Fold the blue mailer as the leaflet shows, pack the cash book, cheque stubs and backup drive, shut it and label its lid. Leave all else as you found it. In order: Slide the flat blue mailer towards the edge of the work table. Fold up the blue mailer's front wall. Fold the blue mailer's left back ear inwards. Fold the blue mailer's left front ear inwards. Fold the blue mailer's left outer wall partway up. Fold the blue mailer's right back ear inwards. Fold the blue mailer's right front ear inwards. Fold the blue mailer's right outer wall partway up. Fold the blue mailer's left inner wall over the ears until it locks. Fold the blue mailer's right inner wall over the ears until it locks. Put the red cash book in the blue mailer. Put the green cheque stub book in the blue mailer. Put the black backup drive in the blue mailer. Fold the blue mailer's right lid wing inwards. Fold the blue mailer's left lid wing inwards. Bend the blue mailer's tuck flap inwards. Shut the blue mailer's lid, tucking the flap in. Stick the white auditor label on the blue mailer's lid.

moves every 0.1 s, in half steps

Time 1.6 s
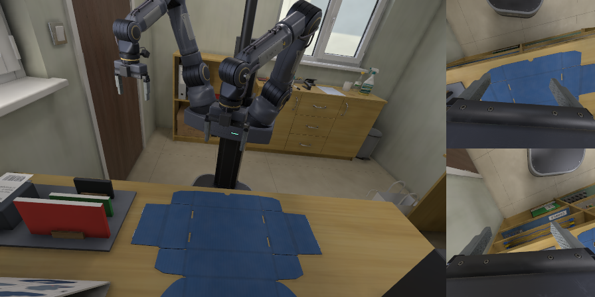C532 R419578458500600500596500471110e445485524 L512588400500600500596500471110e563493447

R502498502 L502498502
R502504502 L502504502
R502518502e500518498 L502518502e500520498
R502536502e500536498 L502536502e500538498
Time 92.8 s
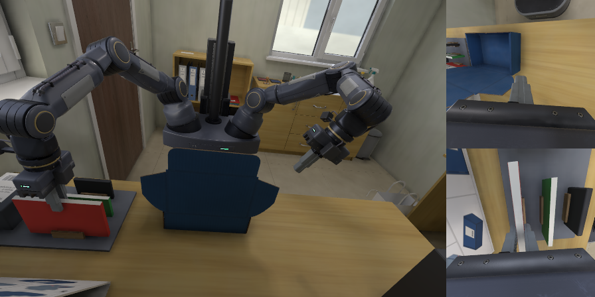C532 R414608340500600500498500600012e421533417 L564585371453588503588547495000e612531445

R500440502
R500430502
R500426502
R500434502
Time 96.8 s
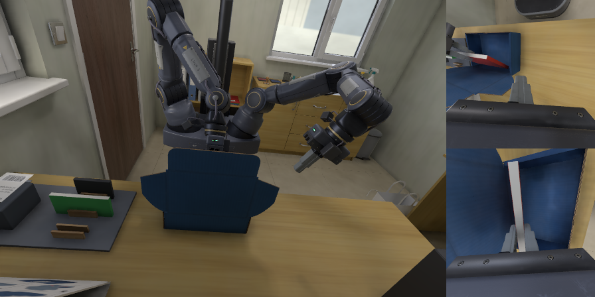C532 R504604371501587450498550587012e457503440 L564585371453588503588547495000e612531445

R499550492
R499534492
R497522492
R497516494
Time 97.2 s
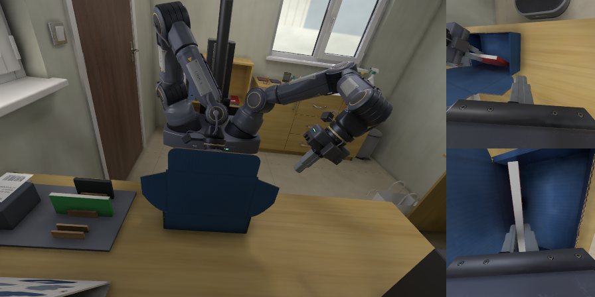C532 R504613369501587450498550587012e462506435 L564585371453588503588547495000e612531445

R498508498
hold
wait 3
R498500502500500500533
R498502502
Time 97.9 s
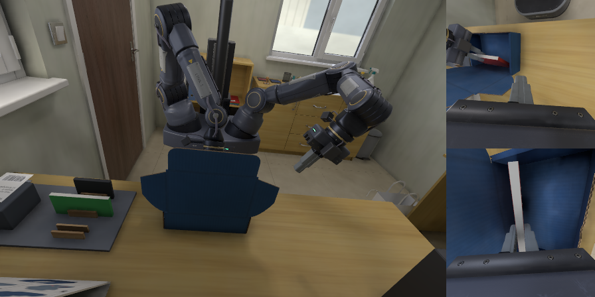C532 R504614369501587450498550587012e463507435 L564585371453588503588547495000e612531445

hold
hold
hold
hold
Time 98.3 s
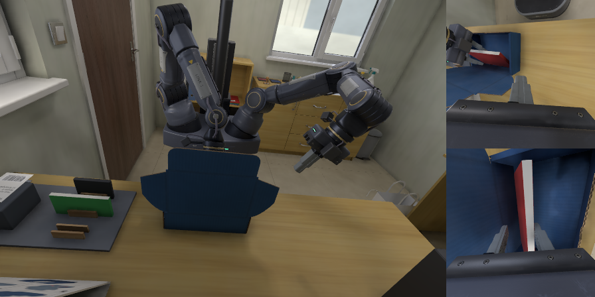C532 R504615369501587450498550587046e463507435 L564585371453588503588547495000e612531445

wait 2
R498498502500500500519
hold
R498500502498500500532
R498502502
R498504502500500500536
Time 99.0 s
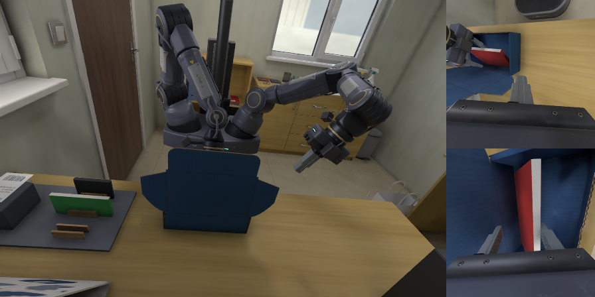C532 R504615369501586450497550586074e464507435 L564585371453588503588547495000e612531445

hold
R498502500500500500516
hold
R498502500
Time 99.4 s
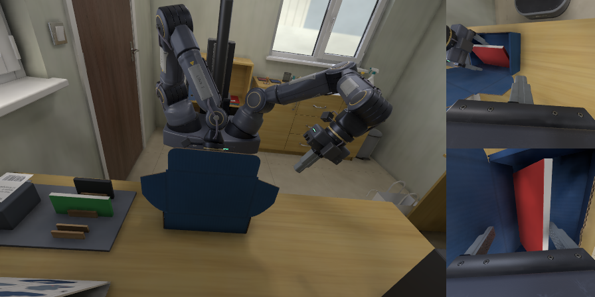C532 R504616369501586450497550586097e464507434 L564585371453588503588547495000e612531445

hold
R498506502
R497514508504500500500
R497522512508500499500
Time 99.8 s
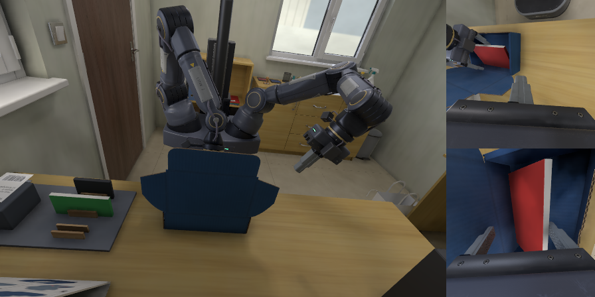C532 R504619369501587452497548587097e465508433 L564585371453588503588547495000e612531445

R497526512508500499500
R499526512508500501500
R497526512510500501500
R497526508512500501500
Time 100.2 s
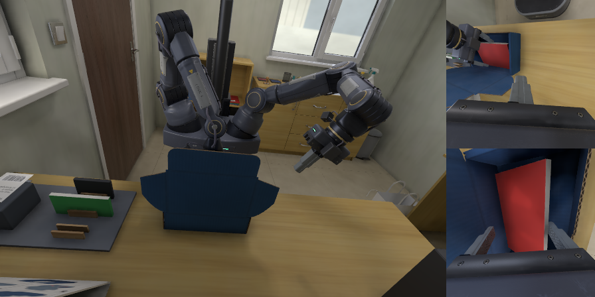C532 R504625372501591458497542591097e465511430 L564585371453588503588547495000e612531445

R499528506516500500500
R499528506522500500500
R499528506524500500500
R498528504522500500500
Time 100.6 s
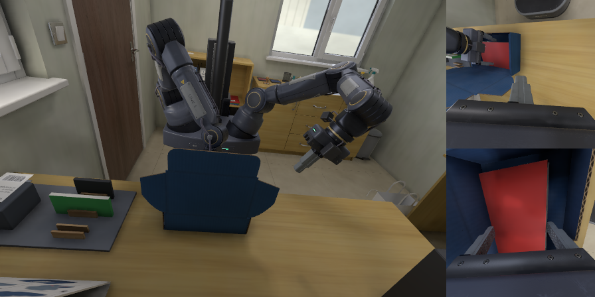C532 R504631372500596473497527596097e460517422 L564585371453588503588547495000e612531445

R498528504522500500500
R497522506520500500500
R497510506
R499502506
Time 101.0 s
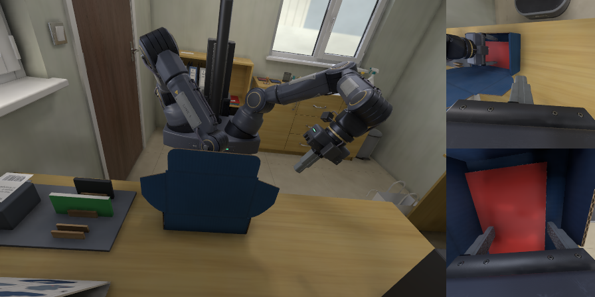C532 R504635373500599484498516599097e457523417 L564585371453588503588547495000e612531445

R501498508
R499492506
R499474506
R498452504
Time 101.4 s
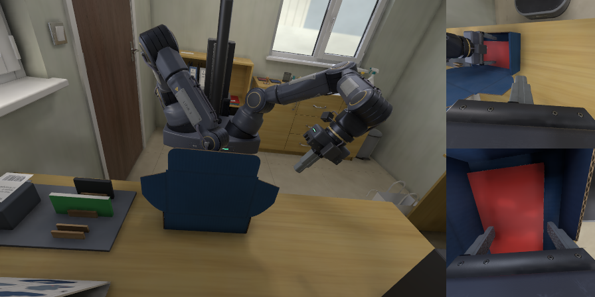C532 R504633374500599484497516599097e457522418 L564585371453588503588547495000e612531445

R498434502
R498426500
R498422498
R483422496502500500460
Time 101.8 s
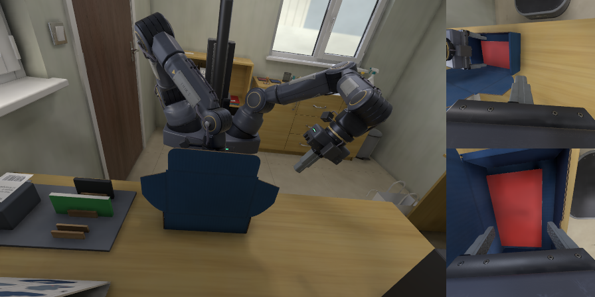C532 R504615374500599484497516599097e452515424 L564585371453588503588547495000e612531445

R449418493502500500460
R413428491502500500460
R386452483504500502460
R377478478508500501472
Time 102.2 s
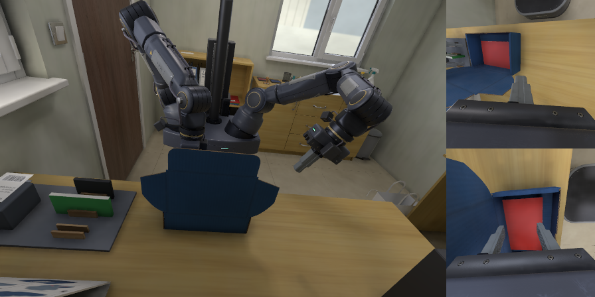C532 R484603371500599487497513599057e440510431 L564585371453588503588547495000e612531445

R373492474508500501500
R373494474508500499500
R373494474508500499500
R371494473508500501500
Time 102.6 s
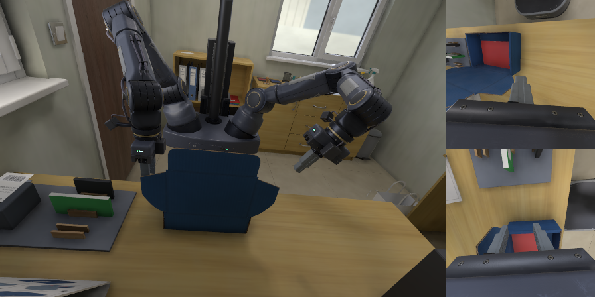C532 R457601365501600493497507600045e427511434 L564585371453588503588547495000e612531445

R371496473508500501500
R375498474506500501500
R375500476506500501500
R381506480506500501500
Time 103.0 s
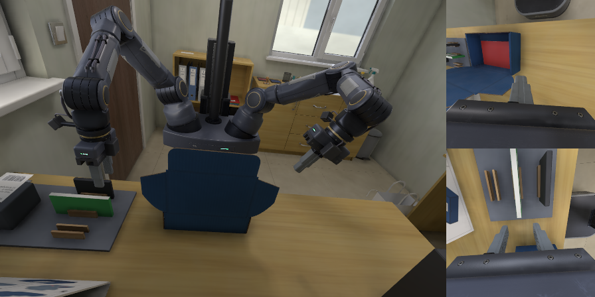C532 R429601359500600499497501600045e418515434 L564585371453588503588547495000e612531445

R406522489
R433526497
R472514499
R494502501
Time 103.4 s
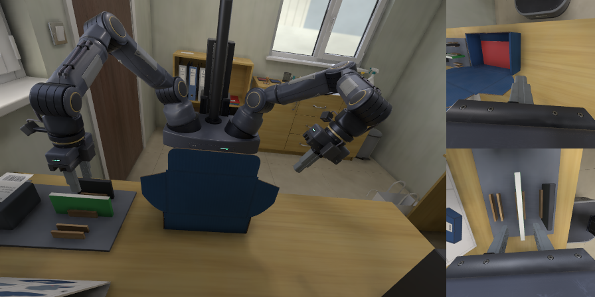C532 R418605358500600499497501600045e414520432 L564585371453588503588547495000e612531445

hold
hold
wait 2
R500498500
hold
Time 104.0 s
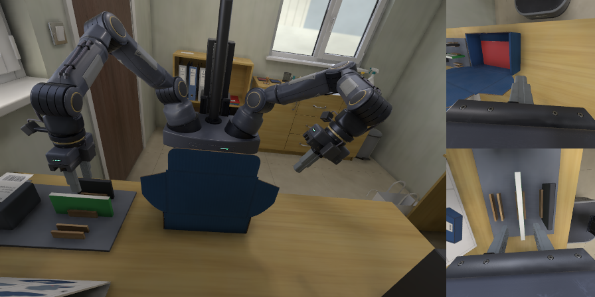C532 R418605358500600499497501600045e414520432 L564585371453588503588547495000e612531445

hold
hold
R496510502
R490524503
R486538503
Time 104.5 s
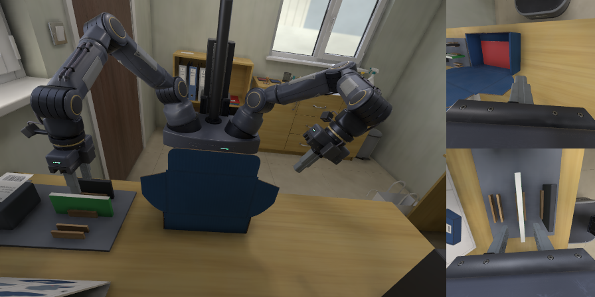C532 R417608358500600499497501600045e413521431 L564585371453588503588547495000e612531445

R486546501500502500500
R486548501
R484546502
R488538503500500500500e487524489
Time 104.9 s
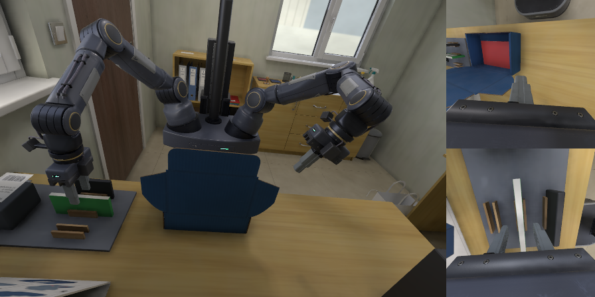C532 R414618358500600500498500600045e411525429 L564585371453588503588547495000e612531445

R494526503
R498514502
hold
hold
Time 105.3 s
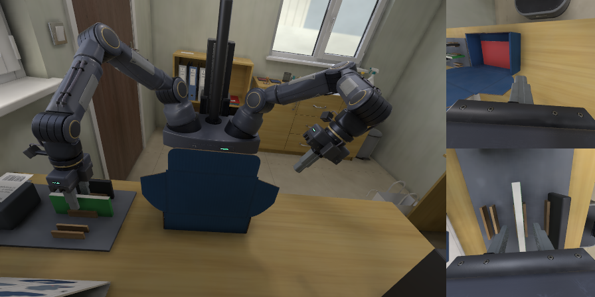C532 R413622358500600500498500600045e410527428 L564585371453588503588547495000e612531445

R500498502500500500460
R500498502500500500460
R500498502500500500460
hold
R500498502500500500461
hold
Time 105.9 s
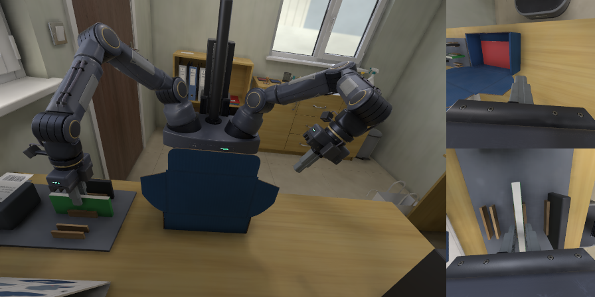C532 R413622358500600500498500600012e410527428 L564585371453588503588547495000e612531445

hold
hold
R500496502
R500480502
R500462502
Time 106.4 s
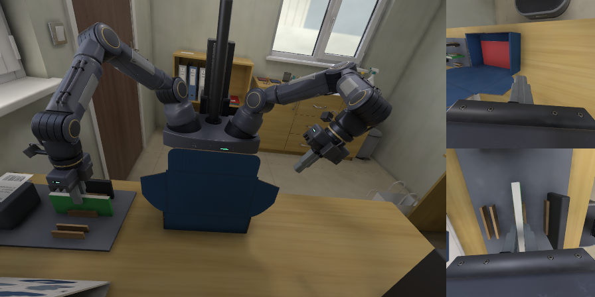C532 R413621358500600500498500600011e410527428 L564585371453588503588547495000e612531445

R500444500
R500434502
R500428502
R502432502
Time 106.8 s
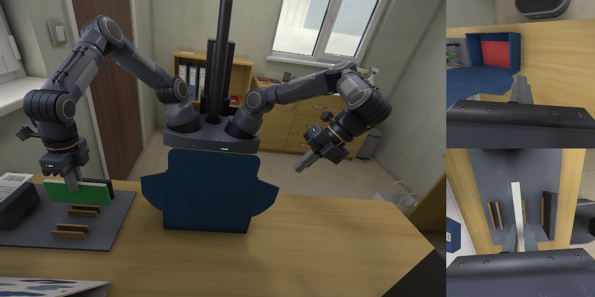C532 R413608358500600500498500600011e412522432 L564585371453588503588547495000e612531445

R502442500
R500460502
R498478502
hold
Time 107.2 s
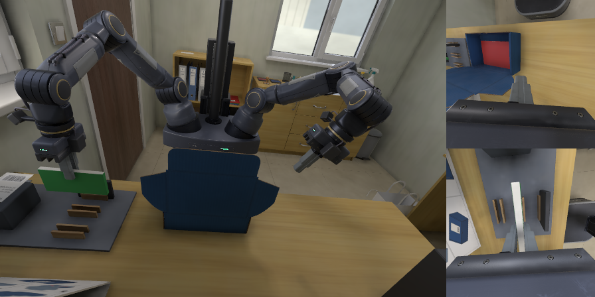C532 R413599358500600500498500600011e413519434 L564585371453588503588547495000e612531445

hold
hold
hold
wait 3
R522498520494500499500
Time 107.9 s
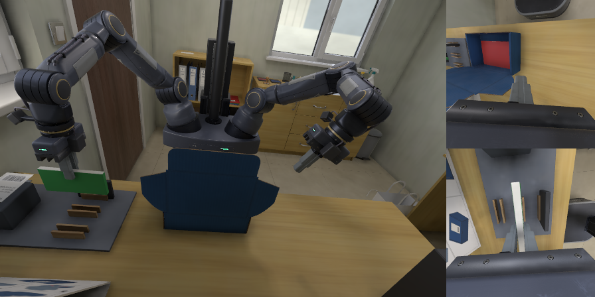C532 R414599358500600500498500600011e413519434 L564585371453588503588547495000e612531445

R548496537486498499500
R573494549480498500500
R594494551478498500500
R604498536480498500500
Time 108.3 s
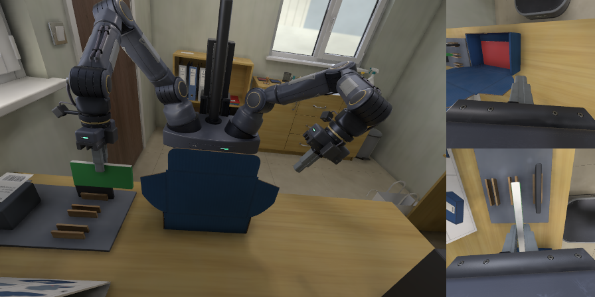C532 R431598368500599485497515599011e415509445 L564585371453588503588547495000e612531445

R615500521482500498500
R615502509484500498500
R617502504482500498500
R615502505482500500500
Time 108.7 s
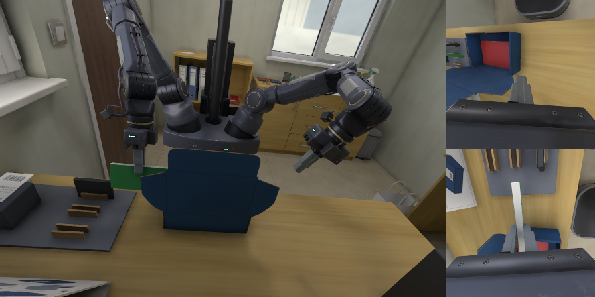C532 R456599369500596471497529596011e423505447 L564585371453588503588547495000e612531445

R617502504482500500500
R615502503484500498500
R615500503484500498500
R613500505482500500500
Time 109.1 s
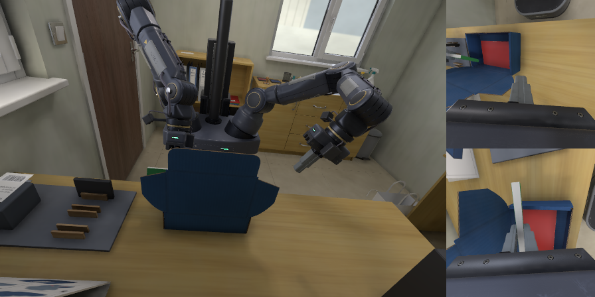C532 R481600369501592460497540591011e434503442 L564585371453588503588547495000e612531445

R613502505482500500500
R599500504484500498500e562506476
R581502502488500497500e552508481
R551514503494500499500e543508484
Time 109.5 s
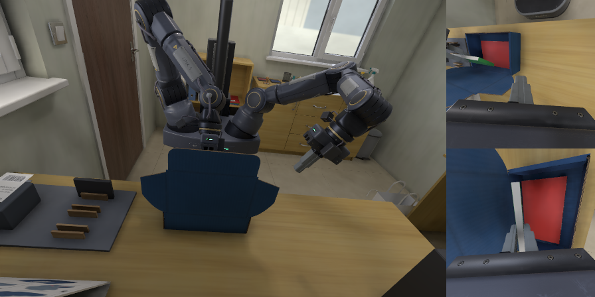C532 R502601370501587450497550587011e448504438 L564585371453588503588547495000e612531445

R526530501e532512481
R508542501
R502550500
R500552500
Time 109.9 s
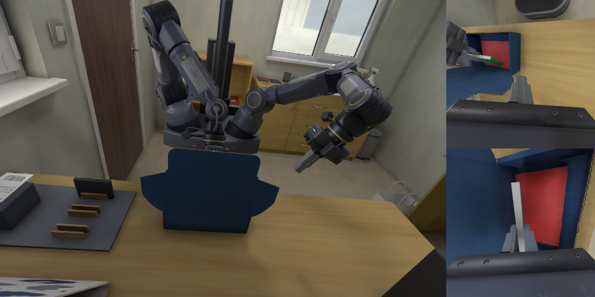C532 R504611369501587450497550587011e455507433 L564585371453588503588547495000e612531445

R498552500
R498542498
R498532498
R498522498
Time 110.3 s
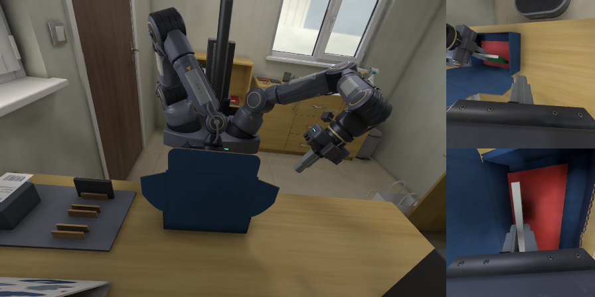C532 R504620369501587450497550587011e460511429 L564585371453588503588547495000e612531445

R498516500
hold
hold
R498500502500500500512
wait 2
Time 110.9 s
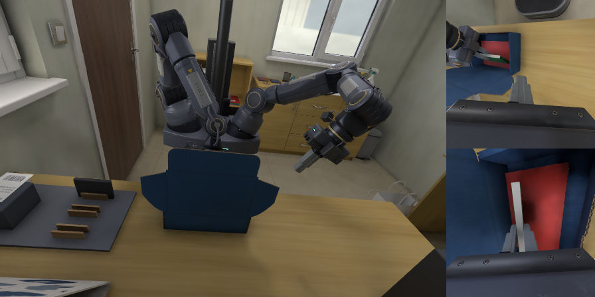C532 R504622369501587450497550587011e461512428 L564585371453588503588547495000e612531445

hold
hold
hold
R498498502500500500526
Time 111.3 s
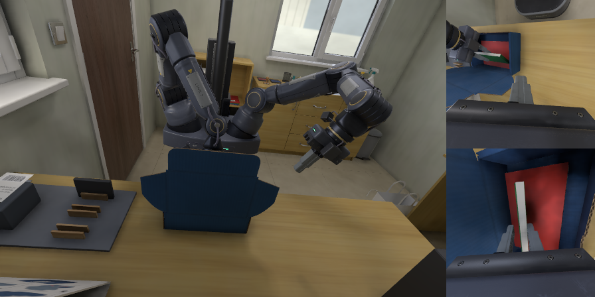C532 R504622369501587450497550587023e461512428 L564585371453588503588547495000e612531445

hold
hold
hold
R498500502498500500511
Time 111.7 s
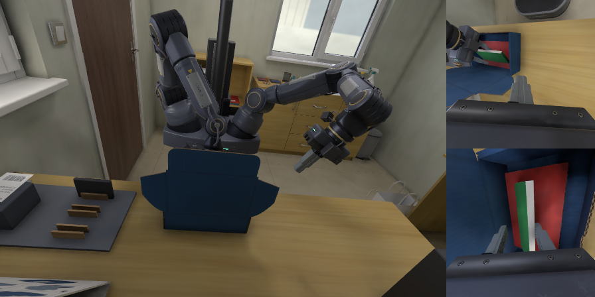C532 R504622369501587450497550587049e461512428 L564585371453588503588547495000e612531445

hold
R498498502500500500507
R498498500
R498498500500500498505
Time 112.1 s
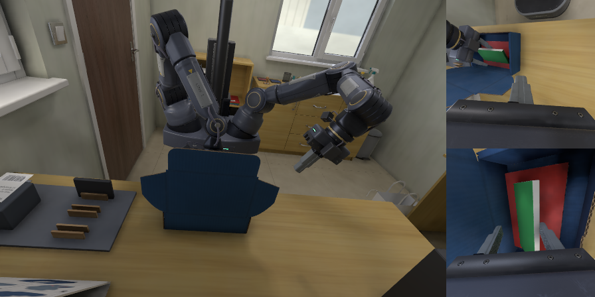C532 R504622369501587450497550586067e462512428 L564585371453588503588547495000e612531445

hold
hold
R498500500
R498502500
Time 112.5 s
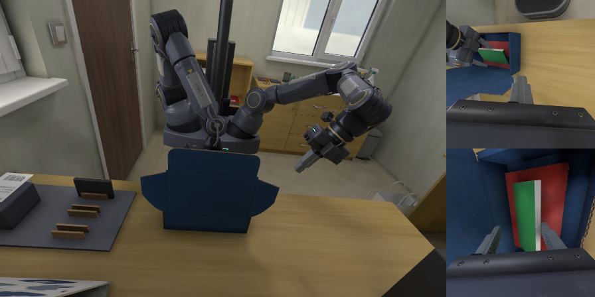C532 R504622368502586450497550586072e461512428 L564585371453588503588547495000e612531445

R497510506504500502500
R497518514510500501500
R497524514514500501500
R497526512516500500500
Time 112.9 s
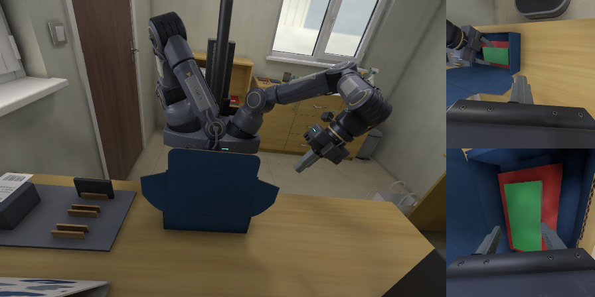C532 R504625370501589454497546589072e461514426 L564585371453588503588547495000e612531445

R499524510518500500500
R499520508520500500500
R499516506522500500500
R498512504524500500500
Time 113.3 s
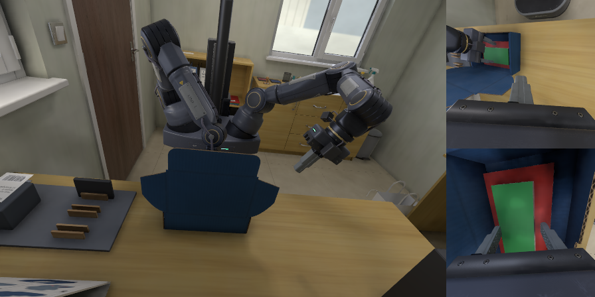C532 R504630372501595469497531595072e456519420 L564585371453588503588547495000e612531445

R499508506524500500500
R499506506522500500500
R499504506512500501500
R497502506
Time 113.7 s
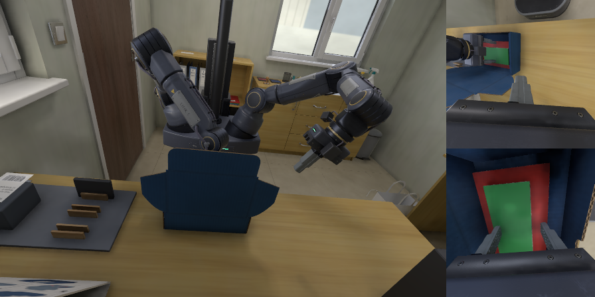C532 R504632372501599484497516599072e453525416 L564585371453588503588547495000e612531445

R499498508
R499494506500500500500
R498482504
R498466504
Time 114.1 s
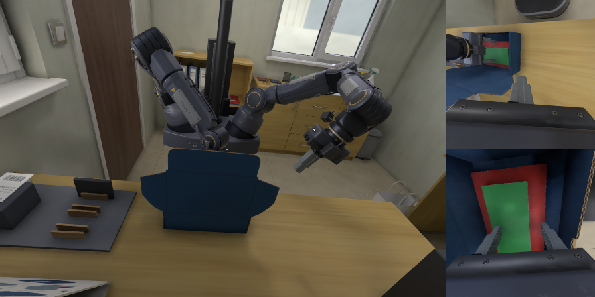C532 R504631373500599484497516599072e452524417 L564585371453588503588547495000e612531445

R499450506
R498438504
R498432500
R493434495
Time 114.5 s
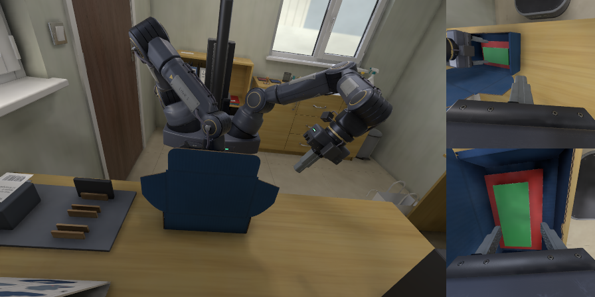C532 R504618374500599484497516599072e449518421 L564585371453588503588547495000e612531445

R465428495
R432426499502500500473
R404446502504500500500
R390470503506500499500
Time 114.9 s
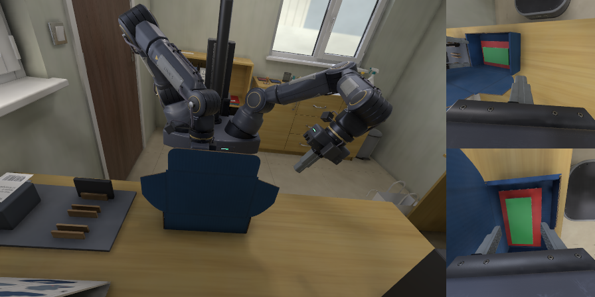C532 R491604373500599485497515599072e438512429 L564585371453588503588547495000e612531445

R386488503506500501500
R386494503506500501500e437496530
R384496504508500501500
R380494504508502501500
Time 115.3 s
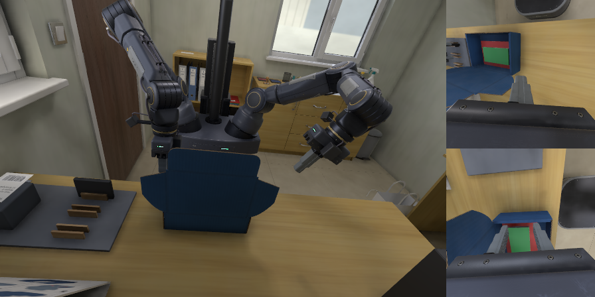C532 R466603374500600491496509599045e425510437 L564585371453588503588547495000e612531445

R384494506506502501500
R382494506506500501500
R384496504506500499500
R384496502506500499500
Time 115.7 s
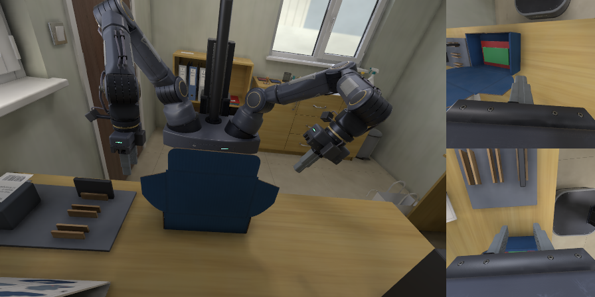C532 R441602374500600495497505600045e416510444 L564585371453588503588547495000e612531445

R386500503508500501500
R388506503
R408518503
R432526503502502500500
